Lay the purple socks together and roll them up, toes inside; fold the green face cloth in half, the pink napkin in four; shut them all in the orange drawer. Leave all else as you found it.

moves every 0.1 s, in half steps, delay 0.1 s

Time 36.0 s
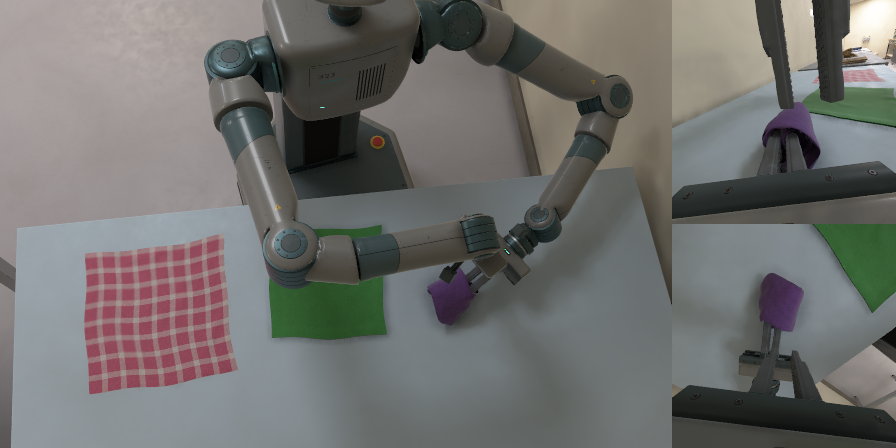C570 R584876370520597516439500579026e485812350 L572896351424526440438501579018e663868465

R497530510 L481510521
L488504513
hold
hold
hold
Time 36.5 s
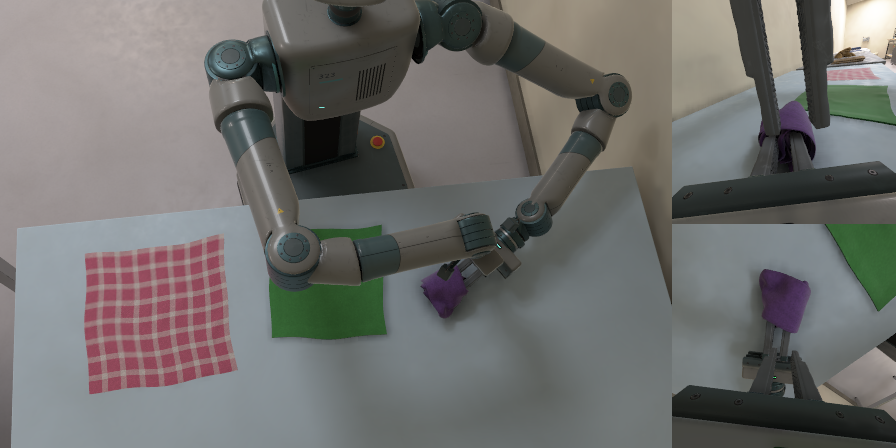C570 R584882372520597516439500579026e486815350 L569899355424525440438501579018e663869467

hold
R502518504498500499500
R507538508
R509556512
R512562511
R510562510
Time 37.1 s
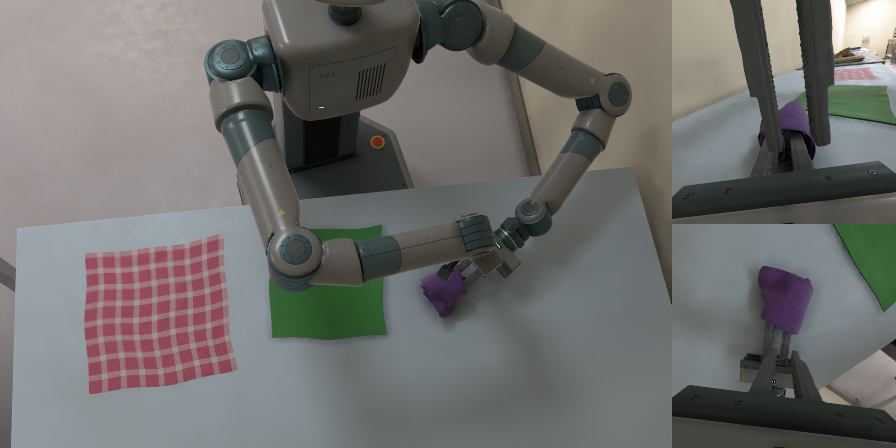C570 R585887373521597516438500579026e487818350 L569899355424526440438501579018e663869467

R509558512498500499500 L500498503
R506544509 L513498512
R502530507 L526498525
R500518503 L537498533e509494544
R499514502 L544496538
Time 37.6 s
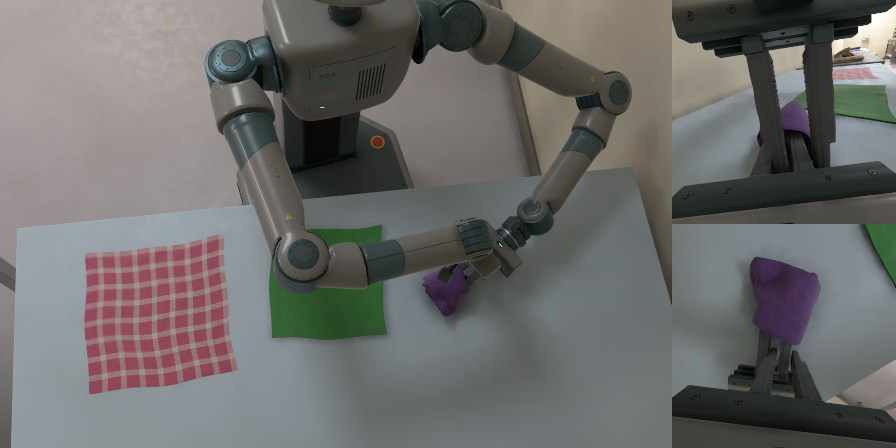C570 R587898375521597515439501579026e489824351 L571899357424526440438500579018e664869469

R499514502 L545496539
R497514500 L545498539
R497512500500500500497 L547496538
R497512500500500500496 L548496539
R496512499 L548496539
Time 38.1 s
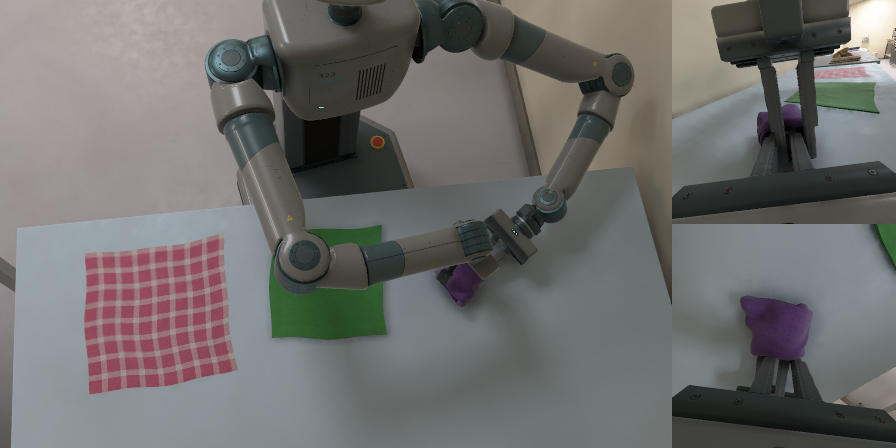C570 R587901375521597515438501579023e489826351 L580899364424526440438500579018e666867480

R496510499 L548496539
R496498499 L545492537500500500497
R496482502 L542482534500500500491
R496452502499500502503 L534468528
R488428493 L532456524501500498505
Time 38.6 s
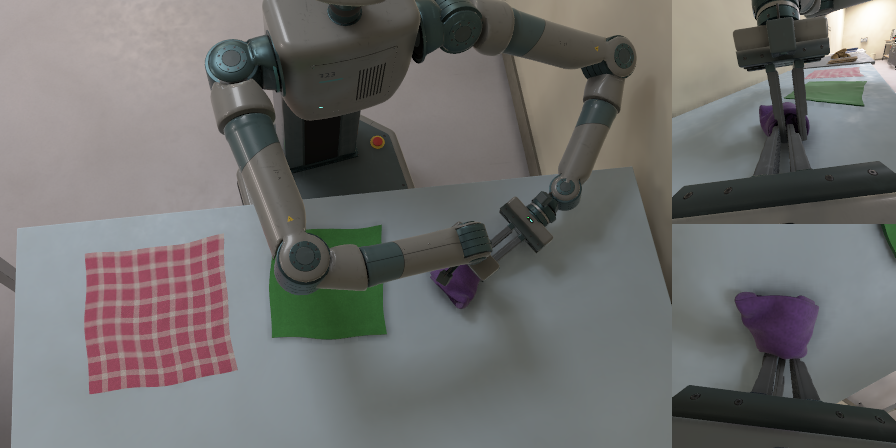C570 R588902376522596516438501578022e489827351 L588898371424525441439500579013e667864490

R473408479e479438494 L525444519501500498500
R463398472e464436491 L518436516
R461408473e462446491 L502434507
R461424473e463458492 L499440502
R470450480e474472495 L499458502
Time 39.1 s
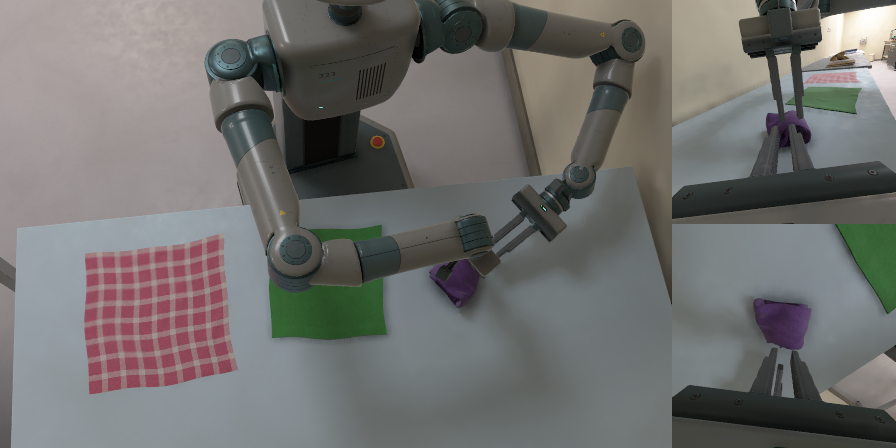C570 R583886372521597514438501579025e485817350 L593888374424526441439500579018e670855494

hold
hold
R497494500500500500500 L497496500
R497496500
hold
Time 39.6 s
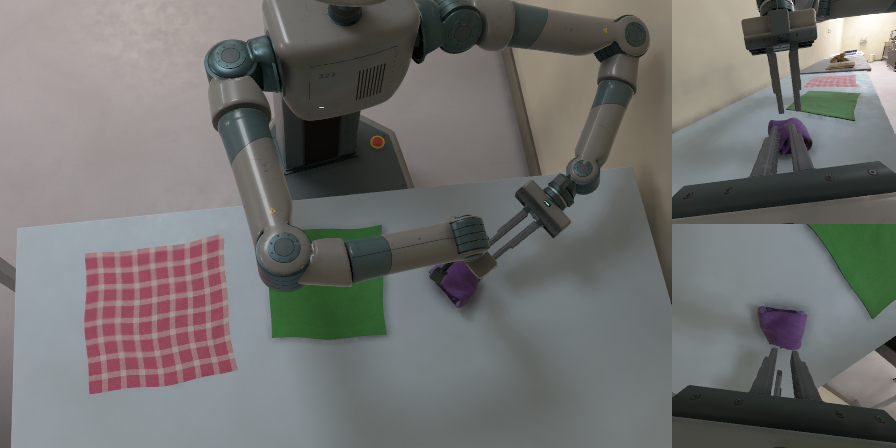C570 R580880369520597515438501579025e481813349 L593883374424526441439500579018e671852494

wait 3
L499496502
R498490503e503494500 L499488502e500490497
R498476503e503482500 L499474502e500476497
R498458503e503464500 L497458500e500458497
R497442500e503448500 L496442502e500446497
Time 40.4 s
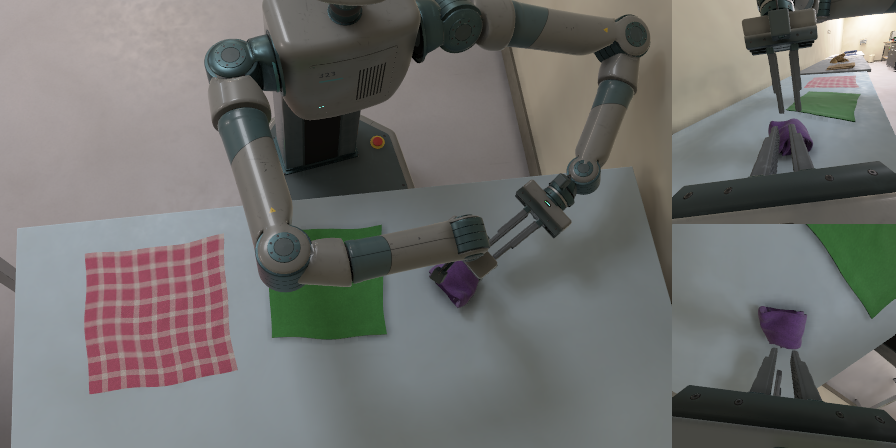C570 R580879369520597515438501579025e481812349 L593881374424526441439500579018e671851494

R497428500e502436501 L496428502e501438498
R497426500e502436501 L496426502e501438498
R497430500e502440501 L499430502e501440498
R499438502e503444500 L499438502e500444497
R499438502e503444500 L499438502e500444497
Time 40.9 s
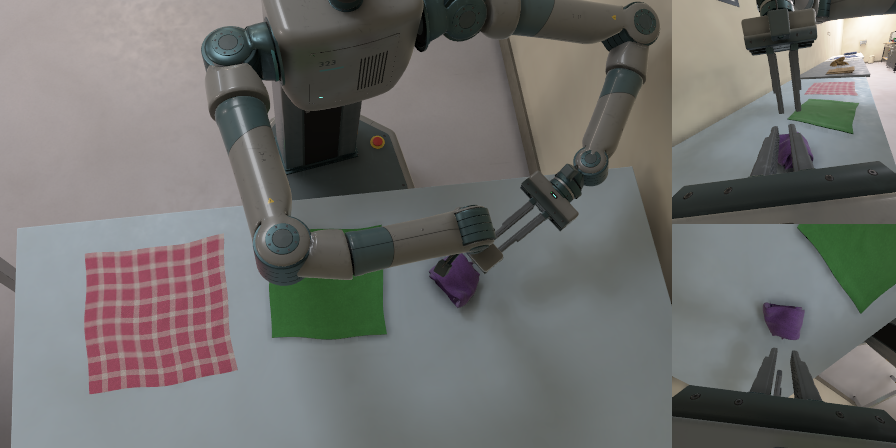C570 R580866369521597515438501579025e481800349 L593869374424526441439500579018e671839494

R498438503e504442501 L497438500e500444497
R498440503e503444500 L497440500e500446497
R496440502e503444500 L497440500e500446497
R497440500e503444500 L499442502e500446497
R497442500e503446500 L499444502e500446497
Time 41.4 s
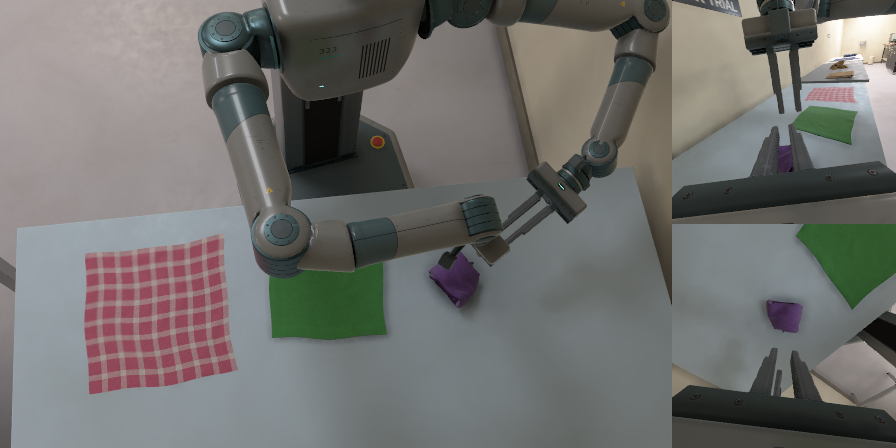C570 R580855370521597515438501579025e481789349 L593857374424526441439500579018e671827494

R497452500e503452500 L498452503e498452499
R498466503e503466500 L496466502e497466498
hold
L497492500
hold
